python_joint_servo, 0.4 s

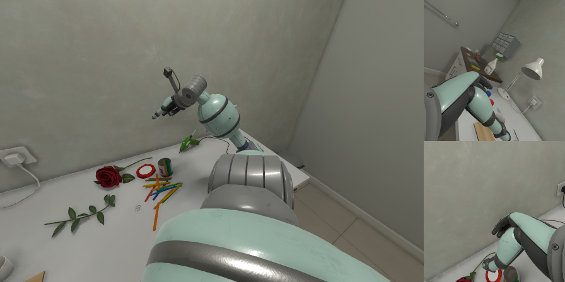R joints -10 56 54 132 49 -96 102, 417 -537 326, 75 26 -60, 20 -96 -17, 61, tips 15 9 125, 23 84 125, 6 85 125, -10 40 66. L joints 0 15 -18 143 1 -60 90, 486 92 212, 57 -77 -31, -81 -58 -6, 72, tips 15 12 123, 16 -105 124, 6 -44 74, -10 -40 66. Torso joints 341. Camera 72 -85 554, 22 -80 -56, -96 -28 1
right.servo_j([-0.176, 0.976, 0.940, 2.303, 0.860, -1.670, 1.773])
right.gripper.move(0.061)
right.move_thumb(0.015, 0.009, 0.125)
right.move_index(0.023, 0.084, 0.125)
right.move_middle(0.006, 0.085, 0.125)
right.move_ring(-0.010, 0.040, 0.066)
left.servo_j([0.008, 0.255, -0.307, 2.487, 0.009, -1.043, 1.569])
left.gripper.move(0.072)
left.move_thumb(0.015, 0.012, 0.123)
left.move_index(0.016, -0.105, 0.124)
left.move_middle(0.006, -0.044, 0.074)
left.move_ring(-0.010, -0.040, 0.066)
torso.move(0.341)

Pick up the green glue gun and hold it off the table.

right.servo_j([-0.233, 1.070, 0.935, 2.171, 0.891, -1.654, 1.496])
right.gripper.move(0.058)
right.move_thumb(0.015, 0.010, 0.124)
right.move_index(0.023, 0.083, 0.125)
right.move_middle(0.006, 0.083, 0.125)
right.move_ring(-0.009, 0.040, 0.066)
left.move_index(0.015, -0.106, 0.124)
left.move_middle(0.006, -0.043, 0.075)
